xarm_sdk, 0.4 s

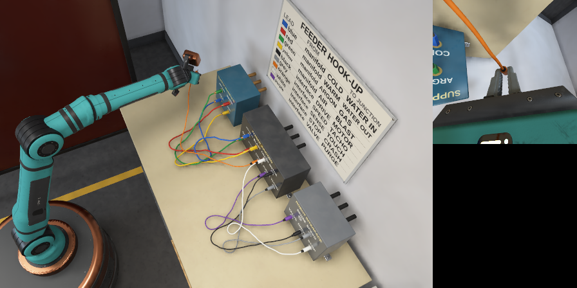R 1015 109 150, 68 36 -64, -47 88 0, 12. Camera 374 -826 1352, 34 40 -85, 79 -62 3
arm.set_servo_cartesian([1015.1, 108.5, 150.2, 180.0, 50.3, -151.7])
arm.set_gripper_position(96)

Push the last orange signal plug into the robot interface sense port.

arm.set_servo_cartesian([960.1, -16.0, 179.7, 179.9, 49.5, -159.3])
arm.set_gripper_position(3)
